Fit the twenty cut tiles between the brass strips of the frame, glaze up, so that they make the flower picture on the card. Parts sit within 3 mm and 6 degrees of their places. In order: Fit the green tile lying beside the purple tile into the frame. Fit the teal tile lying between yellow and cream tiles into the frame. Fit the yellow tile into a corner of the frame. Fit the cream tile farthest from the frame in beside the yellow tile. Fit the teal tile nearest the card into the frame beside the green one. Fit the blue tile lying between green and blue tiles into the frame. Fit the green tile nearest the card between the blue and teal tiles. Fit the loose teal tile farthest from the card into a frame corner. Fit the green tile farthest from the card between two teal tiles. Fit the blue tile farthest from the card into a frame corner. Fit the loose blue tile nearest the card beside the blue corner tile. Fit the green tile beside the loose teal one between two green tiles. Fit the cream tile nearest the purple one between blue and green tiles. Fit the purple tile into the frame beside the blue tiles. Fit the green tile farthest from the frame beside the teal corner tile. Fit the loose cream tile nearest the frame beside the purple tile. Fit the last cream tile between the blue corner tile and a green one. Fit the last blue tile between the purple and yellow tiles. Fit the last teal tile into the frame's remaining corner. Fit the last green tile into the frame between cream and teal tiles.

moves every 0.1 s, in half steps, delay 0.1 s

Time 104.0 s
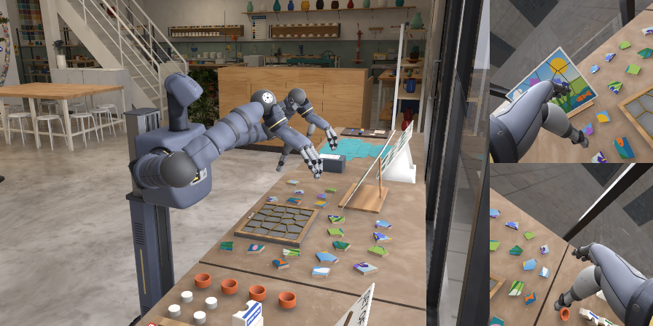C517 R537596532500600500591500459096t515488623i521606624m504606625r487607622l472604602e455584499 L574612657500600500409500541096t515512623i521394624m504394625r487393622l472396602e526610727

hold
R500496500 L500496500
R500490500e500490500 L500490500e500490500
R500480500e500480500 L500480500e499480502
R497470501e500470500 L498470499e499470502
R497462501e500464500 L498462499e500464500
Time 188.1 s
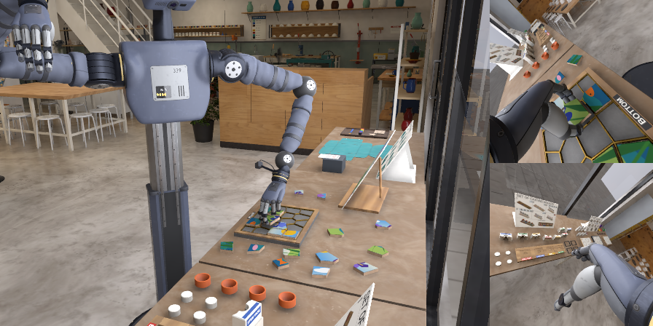C517 R388517486500600500535500406096t515488623i521606624m504606625r487607622l472604602e319515536 L519665600500600500548500588052t514488624i524422625m507420625r490458558l478459552e557553661

L500516500
L501508498
hold
L500500500
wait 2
Lt501494500i500502500m500504499
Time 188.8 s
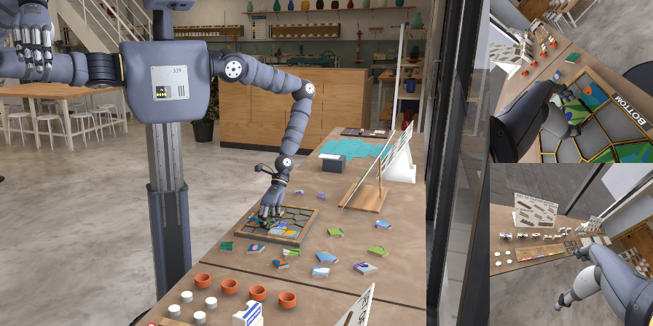C517 R388517486500600500535500406096t515488623i521606624m504606625r487607622l472604602e319515536 L519668600500600500548500588052t514488624i524422625m507420625r490458558l478459552e556556661

Lt500498500i500501500m500501500
Lt500501500i500499500m500499500
Lt500502500i500498500m500498500
Lt500503500i500496500m500497500
Lt500504500i500494500m500495500r500500501l500500501
Lt500502500i500495500r500502503l501502503
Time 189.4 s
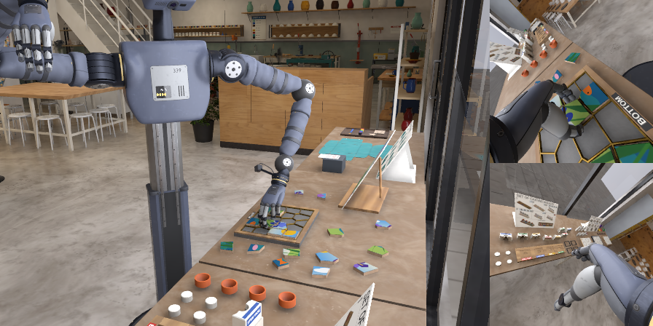C517 R388517486500600500535500406096t515488623i521606624m504606625r487607622l472604602e319515536 L519668600500600500548500588056t515491624i524420625m507418626r490458558l478459552e556556661

Lm500498500r500503504l501502505
Lt500499500r500503504
Lr500500502l500500503
Lr500500502l500500503
Lr500500502l500500502
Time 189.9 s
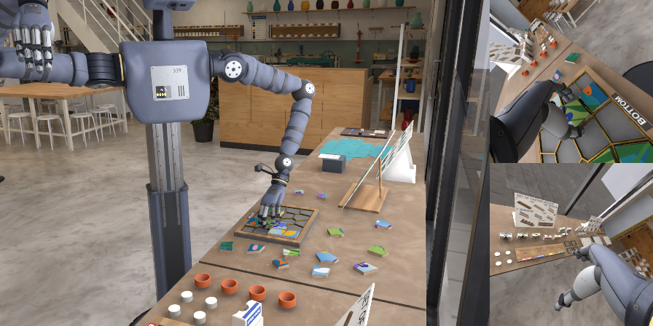C517 R388517486500600500535500406096t515488623i521606624m504606625r487607622l472604602e319515536 L519668600500600500548500588062t515492624i524415625m507414626r490461564l478461559e556556661

Lr500500502
L502498501t500501500i500499500
L506484502500504500500r500499501
L512472502500510500500r500499501
L525478502500522500500
L537490505500532500500
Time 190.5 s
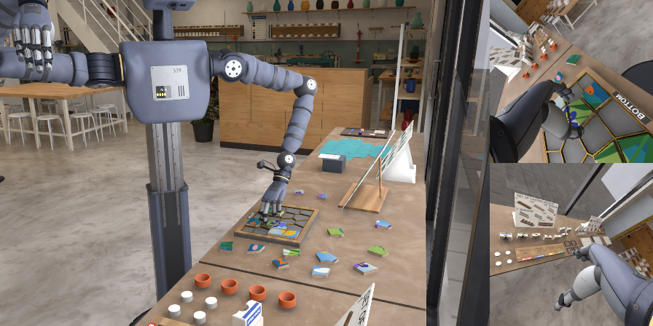C517 R388517486500600500535500406096t515488623i521606624m504606625r487607622l472604602e319515536 L521664600500600500553500585063t515492624i524414625m507414626r490460565l478461559e558552660

L538496501500536500500
L524498494500534500500
L494490481500526500500
L465482468502520501500
L441484451502524501500e508510448
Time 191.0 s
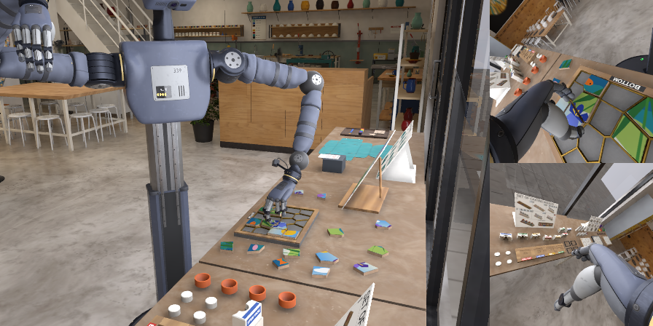C517 R388517486500600500535500406096t515488623i521606624m504606625r487607622l472604602e319515536 L523661597500600500576500565063t515493624i524414625m507414626r490460566l478461559e563547649

L424492439500530500500
L417500436500536500500
L419502435500538500500
L420506437500540500500
L420508439500540500500
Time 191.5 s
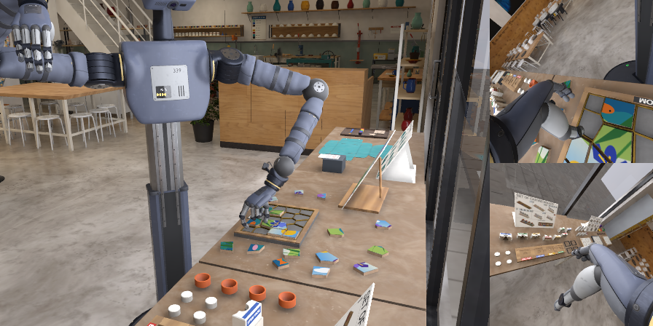C517 R388517486500600500535500406096t515488623i521606624m504606625r487607622l472604602e319515536 L502661580500600500593500537063t515493624i524414625m507414626r490460566l478461559e562554624

L419510441500540500500
L421512442500538500500
L431514450500532500500
L447516460500526500500
L465518473500518500500
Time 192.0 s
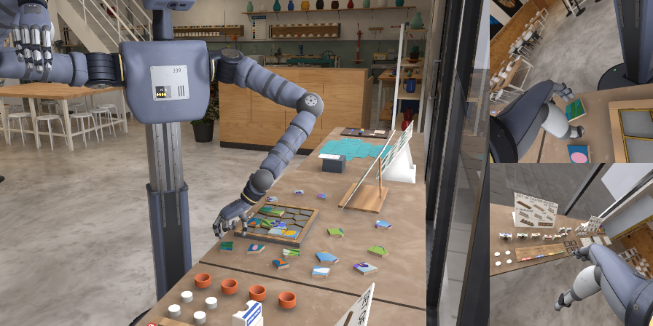C517 R388517486500600500535500406096t515488623i521606624m504606625r487607622l472604602e319515536 L483665565500600501600500505063t515493624i524414625m507414626r490460566l478461559e552563600

L479518486500510500500
L491512495
hold
hold
hold
L504514499
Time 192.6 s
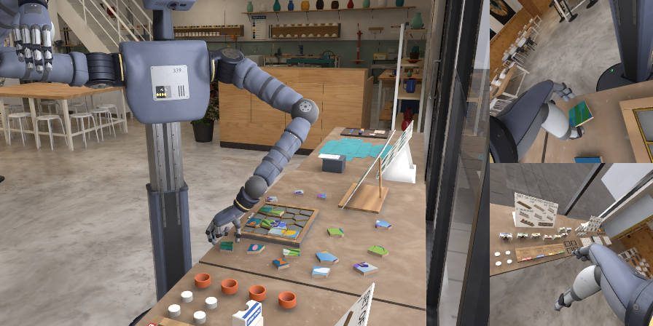C517 R388517486500600500535500406096t515488623i521606624m504606625r487607622l472604602e319515536 L480668563500600501600500500063t515493624i524414625m507414626r490460566l478461559e549566597

L508526496
L505524498
L501514498
L500506500
hold
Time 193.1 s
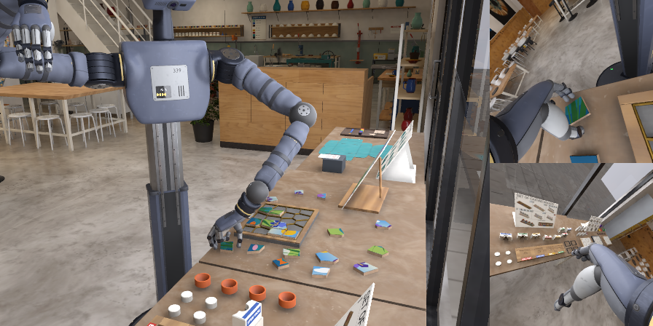C517 R388517486500600500535500406096t515488623i521606624m504606625r487607622l472604602e319515536 L481672563500600501600500500063t515493624i524414625m507414626r490460566l478461559e547569598

hold
Lt500491500i500508500m500509500
Lt500488500i500512500m500512500
Lt500488500i500512500m500512500
Lt500491500i500505500m500506500
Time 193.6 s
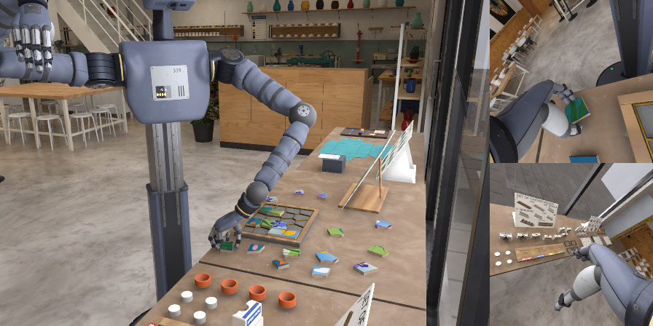C517 R388517486500600500535500406096t515488623i521606624m504606625r487607622l472604602e319515536 L481672563500600501600500500041t515482624i524425626m507426626r490460566l478461559e548569598

Lt500502500i500505500m500505500
Lt501498500i499502500m500502499
Lt501494499i499503499m499503498r500500497l501499498
Lt501492499
Lt501491498i500504499m500504499r500500497l501500497
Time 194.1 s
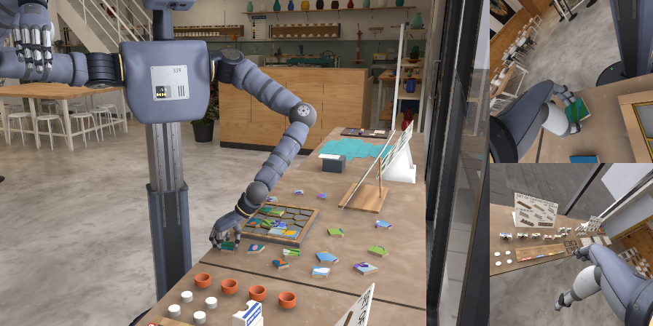C517 R388517486500600500535500406096t515488623i521606624m504606625r487607622l472604602e319515536 L481672563500600501600500500039t515482624i524427625m506428625r490460563l479460557e548569598

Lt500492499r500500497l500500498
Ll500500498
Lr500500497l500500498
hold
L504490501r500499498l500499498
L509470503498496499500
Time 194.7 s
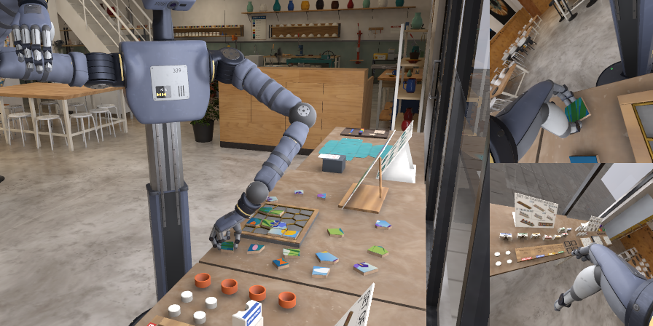C517 R388517486500600500535500406096t515488623i521606624m504606625r487607622l472604602e319515536 L481672563500600501600500500039t515482624i524427625m507428625r490460559l479460554e548569598

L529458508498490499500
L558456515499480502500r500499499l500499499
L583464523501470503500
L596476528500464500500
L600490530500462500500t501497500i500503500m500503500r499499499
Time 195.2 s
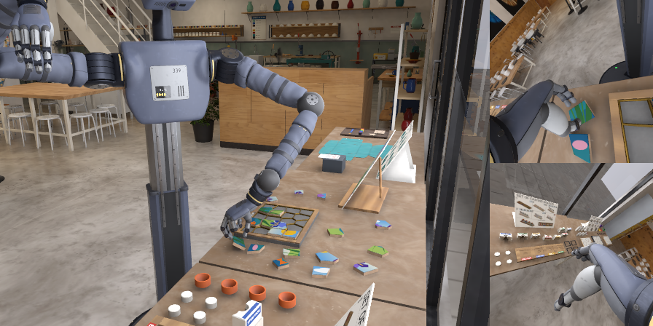C517 R388517486500600500535500406096t515488623i521606624m504606625r487607622l472604602e319515536 L493663566500600500599500515030t515476624i524430625m506431624r490458558l478459552e557560608

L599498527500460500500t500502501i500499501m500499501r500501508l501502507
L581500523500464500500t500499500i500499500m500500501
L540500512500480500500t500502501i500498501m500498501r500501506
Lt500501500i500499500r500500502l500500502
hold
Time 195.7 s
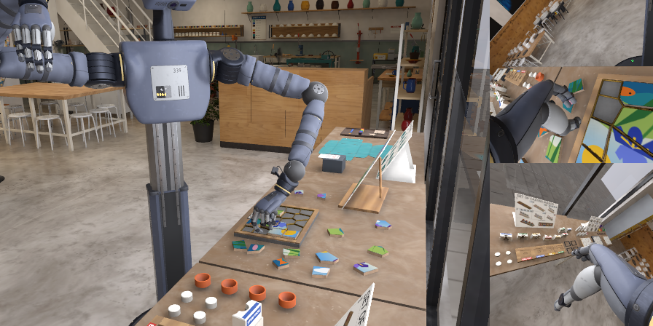C517 R388517486500600500535500406096t515488623i521606624m504606625r487607622l472604602e319515536 L514661572500600500590501544029t515475624i524430625m506431625r490460565l479461559e562555627

L500500500500500500500
L506494502500494500500t500509500i500492500m500491500
L513484505500486500500t500516500i500484500m500484500
L530480506500474500500
L545484510501458498500
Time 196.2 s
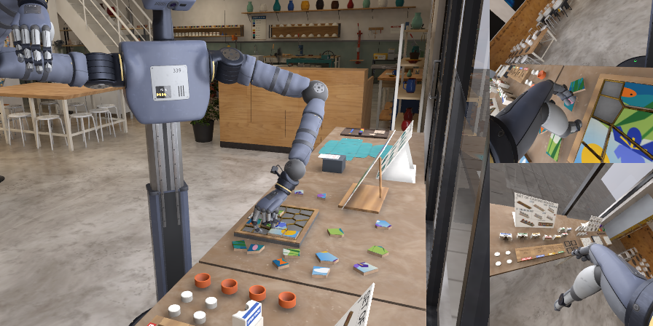C517 R388517486500600500535500406096t515488623i521606624m504606625r487607622l472604602e319515536 L516660573500600500587500549047t515484624i524422625m507422626r490459566l479461560e563553629

L555492513500448500500t500503500
L561500513500442500500
L563504514500438500500
L561504513500436500500
L551504512500436500500
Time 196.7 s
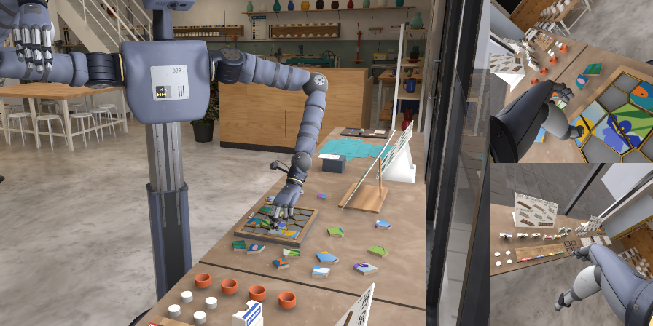C517 R388517486500600500535500406096t515488623i521606624m504606625r487607622l472604602e319515536 L530658576500600500554500584062t515492624i524414625m507415626r490459566l479461560e564547639

L538504505500434500500
L515502499501432498500
L486500493501436498500e498514487
L453498488501442498500e493534483
L426498482501448498500e491546461
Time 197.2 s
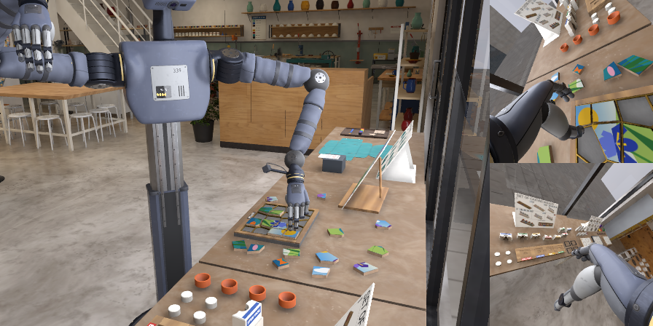C517 R388517486500600500535500406096t515488623i521606624m504606625r487607622l472604602e319515536 L536659576499600500490500599062t515492624i524414625m507415626r490459566l479461560e564547637

L415496476501448498500e486556440
L420500475500446500500e478564432
L429502479500442500500e467572433
L437504481501438498500e460576435
L442506485501436498500e450576437
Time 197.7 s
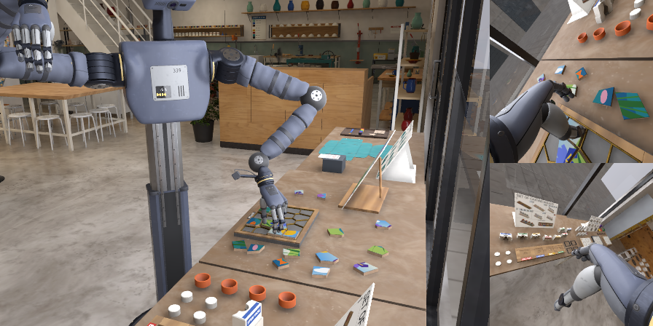C517 R388517486500600500535500406096t515488623i521606624m504606625r487607622l472604602e319515536 L517658571499600500446500584062t515492624i524414625m507415626r490459566l479461560e560561623

L445506487500436500500e444574444
L450508486500434500500e438570452
L452510485501434498500e434568459
L454512486501434498500e432564465
L455514488501436498500e431560473
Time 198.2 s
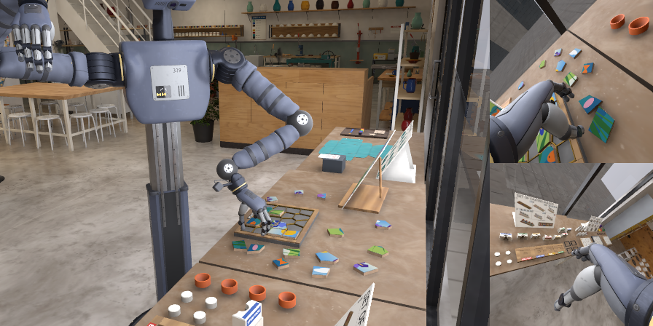C517 R388517486500600500535500406096t515488623i521606624m504606625r487607622l472604602e319515536 L503660567499600500407499538062t515492624i524414625m507415626r490459566l479461560e545580610

L459518490500442500500e435550479
L467520492500450500500
L477522494500464500500
L487522495500480500500
L494516498500492500500
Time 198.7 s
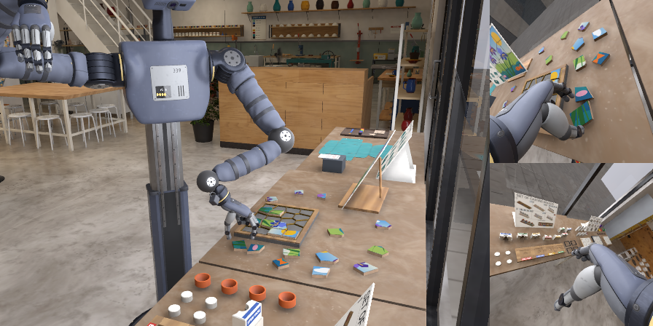C517 R388517486500600500535500406096t515488623i521606624m504606625r487607622l472604602e319515536 L493665565500600500401500489062t515492624i524414625m507415626r490459566l479461560e529592605

L498508499
L500502500
L500500500500500500500
hold
L500508500
L498522499498502499500
